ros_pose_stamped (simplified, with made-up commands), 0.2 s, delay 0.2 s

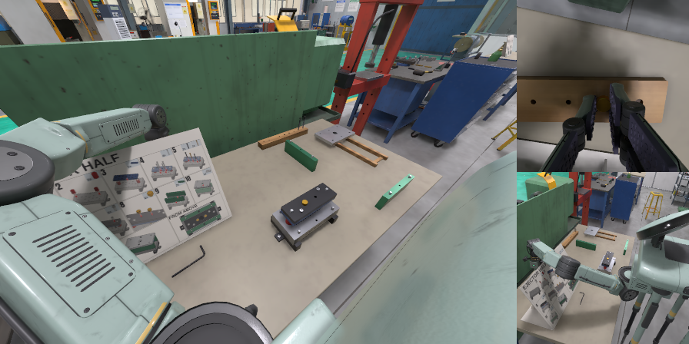R 815 -62 34, 0 0 -100, 17 -99 0, 14. Base. Camera 224 -48 504, 61 -42 -67, -57 -82 0
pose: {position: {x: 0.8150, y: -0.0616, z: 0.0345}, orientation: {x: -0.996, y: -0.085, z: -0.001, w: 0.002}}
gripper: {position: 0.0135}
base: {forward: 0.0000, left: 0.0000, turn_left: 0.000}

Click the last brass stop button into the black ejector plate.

pose: {position: {x: 0.8150, y: -0.0616, z: 0.0415}, orientation: {x: -0.996, y: -0.085, z: -0.001, w: 0.002}}
gripper: {position: 0.0004}
base: {forward: -0.0001, left: 0.0001, turn_left: 0.000}
